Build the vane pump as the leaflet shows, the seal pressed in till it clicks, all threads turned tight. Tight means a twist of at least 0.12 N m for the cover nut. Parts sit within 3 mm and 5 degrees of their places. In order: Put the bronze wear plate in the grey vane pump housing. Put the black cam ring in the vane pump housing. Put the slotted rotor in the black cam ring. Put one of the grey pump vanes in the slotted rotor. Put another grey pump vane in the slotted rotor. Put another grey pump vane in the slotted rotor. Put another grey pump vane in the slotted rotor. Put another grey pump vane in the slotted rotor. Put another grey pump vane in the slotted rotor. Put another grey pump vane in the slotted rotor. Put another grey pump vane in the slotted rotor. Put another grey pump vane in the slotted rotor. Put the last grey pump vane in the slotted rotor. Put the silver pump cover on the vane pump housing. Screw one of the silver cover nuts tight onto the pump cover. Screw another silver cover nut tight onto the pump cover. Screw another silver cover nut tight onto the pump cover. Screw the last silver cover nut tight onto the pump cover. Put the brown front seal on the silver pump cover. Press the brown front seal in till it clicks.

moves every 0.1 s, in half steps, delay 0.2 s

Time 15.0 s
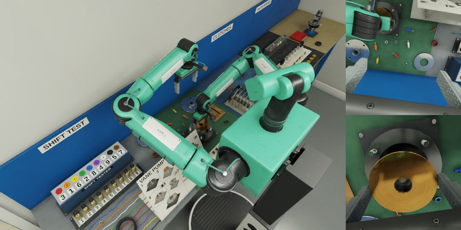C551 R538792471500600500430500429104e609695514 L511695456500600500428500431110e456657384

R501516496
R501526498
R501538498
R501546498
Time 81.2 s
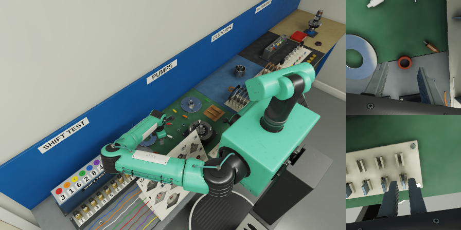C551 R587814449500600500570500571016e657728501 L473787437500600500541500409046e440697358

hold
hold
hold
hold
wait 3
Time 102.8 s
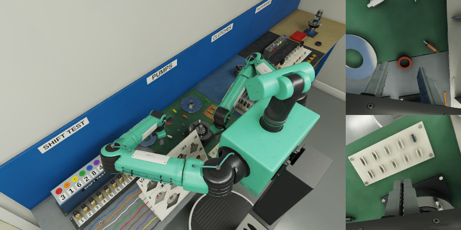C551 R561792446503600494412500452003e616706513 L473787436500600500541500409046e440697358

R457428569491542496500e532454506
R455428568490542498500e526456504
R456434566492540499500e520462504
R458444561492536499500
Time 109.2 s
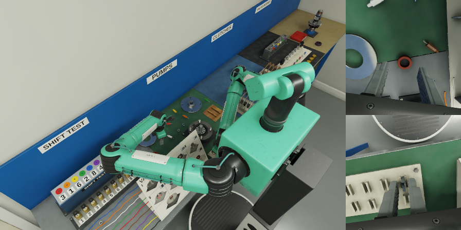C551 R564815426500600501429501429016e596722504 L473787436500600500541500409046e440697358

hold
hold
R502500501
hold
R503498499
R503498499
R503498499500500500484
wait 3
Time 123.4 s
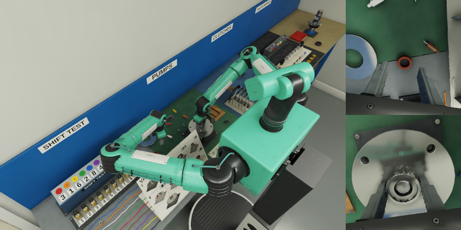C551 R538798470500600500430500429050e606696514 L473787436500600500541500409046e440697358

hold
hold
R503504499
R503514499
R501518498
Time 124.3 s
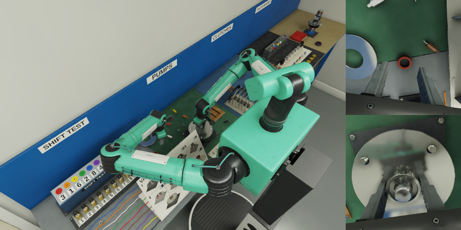C551 R538803470500600500430500429050e605699513 L473787436500600500541500409046e440697358

hold
hold
R503498499500500500520
hold
hold
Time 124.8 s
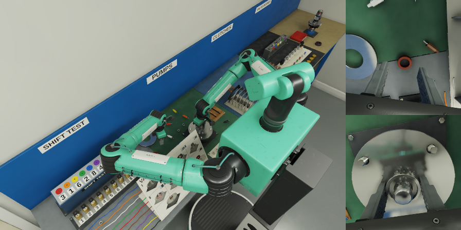C551 R538804470500600500430500429050e605700513 L473787436500600500541500409046e440697358

hold
R501486498
R501460498
R501444498
R503442497
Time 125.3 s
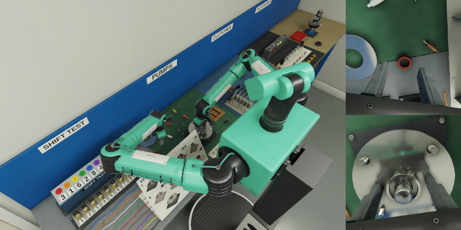C551 R538803470500600500430500429070e606699513 L473787436500600500541500409046e440697358

R503458497
R503478499
hold
hold
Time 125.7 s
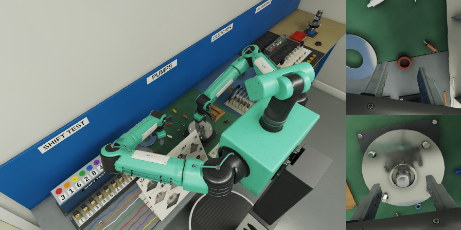C551 R539792470500600500430500429070e608694514 L473787436500600500541500409046e440697358

hold
hold
R489494506500500500462e486494497
R474490516500498500500e480492496
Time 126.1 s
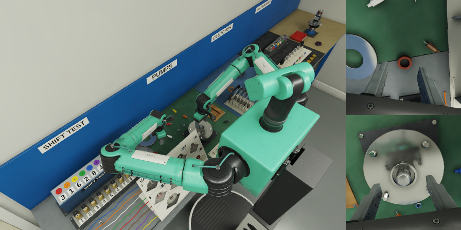C551 R539792470500600500430500429070e608693514 L473787436500600500541500409046e440697358

R451502530502494501500e466500493
R436522541500492500500e457516489
R425534547500490500500e446520485
R427542548500490500500
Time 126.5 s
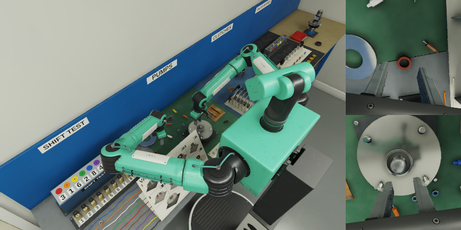C551 R531792475500600501432500427032e605692514 L474787436500600500541500409046e440697358

R430544545502492501500
R439544540502492501500
R456540530
R474534517499496502500
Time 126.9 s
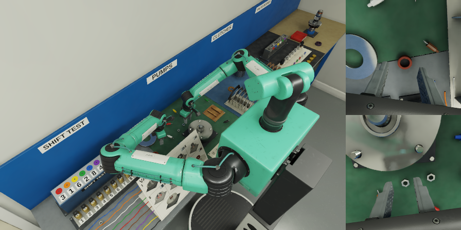C551 R516801485501600500436501423032e594698510 L473787436500600500541500409046e440697358

R489522506
hold
R502500501502500501500
hold
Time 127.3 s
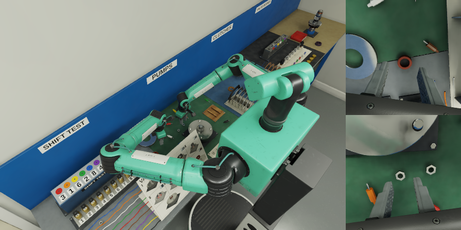C551 R511808489500600500439500421032e588703507 L473787436500600500541500409046e440697358

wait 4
R503498499
hold
hold
R505514504500498500500
R506530507500496500500
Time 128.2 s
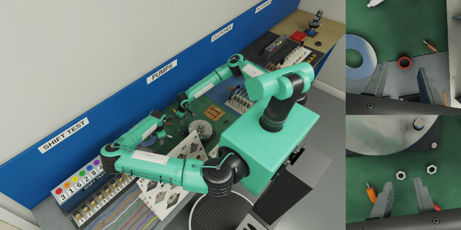C551 R511808489500600501439500421032e588703507 L473787436500600500541500409046e440697358

R505540504
R504540501
R503534499
R503526499
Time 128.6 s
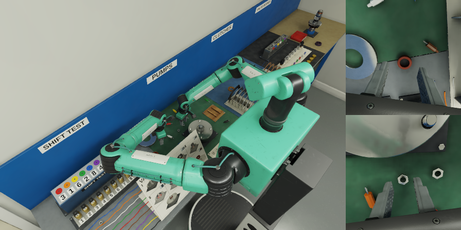C551 R511814490500600500440500420032e588707506 L473787436500600500541500409046e440697358

R501514498
R503506499
hold
hold
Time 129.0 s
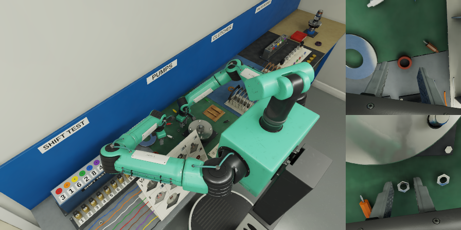C551 R511819490500600500440500420032e587711505 L473787436500600500541500409046e440697358

R503498499500500500468
hold
hold
hold
R501494498
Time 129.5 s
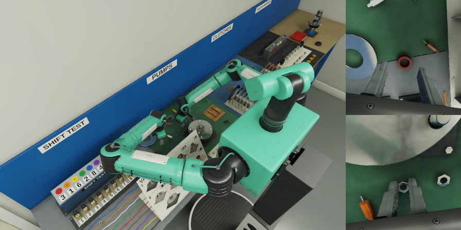C551 R512819490500600500440500420016e587711505 L473787436500600500541500409046e440697358

R501474498
R503450499
R512424496500494500500
R526408489500488500500
R543410479500480500500e542438525
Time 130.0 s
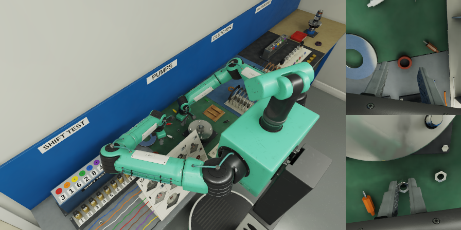C551 R511815490500600500440500420016e588708506 L473787436500600500541500409046e440697358

R561422473500472500500e549442524
R576436466500464500500e554450522
R587450462501458498500
R590462459499456497500
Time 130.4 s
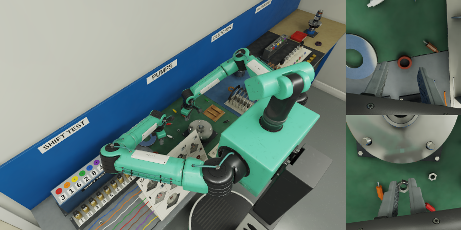C551 R519797487499600501452500412016e597695511 L473787436500600500541500409046e440697358

R593472458499454497500
R595488457498454499500
R593502458500456500500
R577524464500462500500e532508502
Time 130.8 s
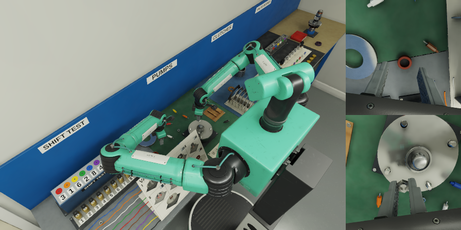C551 R537788478500600501481501402016e610688515 L473787436500600500541500409046e440697358

R559542472500472500500e515518500
R535548482499484497500
R515542491500492500500
R503528497
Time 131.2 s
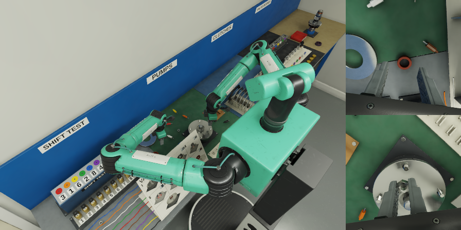C551 R554793471499600501508501400016e619689516 L474787436500600500541500409046e440697358

R501510498500500500500
hold
hold
hold
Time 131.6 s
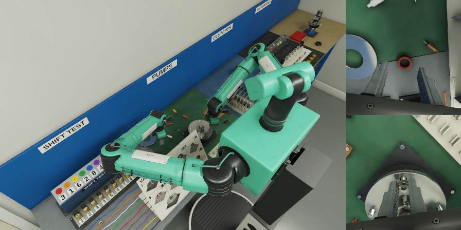C551 R555799470500600501512501401016e618693516 L473787436500600500541500409046e440697358

R503500499
R505502498
R503504497
R499506497
R496506499
